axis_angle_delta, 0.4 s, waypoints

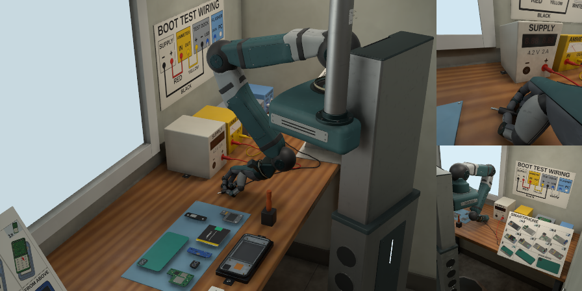R 354 151 817, 23 61 -76, 94 -33 2, 1, tips 18 35 105, 18 57 108, 6 44 68. Base. Camera -764 1199 1755, 66 -61 -45, -69 -72 -4

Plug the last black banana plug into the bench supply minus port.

position: 0.1 0.1 -0.1; rotation: 0.84 -0.30 -0.45 10.5; gripper: 0.0; thumb: 0.0 0.2 0.0; index: 0.0 -0.2 -0.1; middle: 0.0 0.0 -0.1
base: 0.0 0.0 0.0
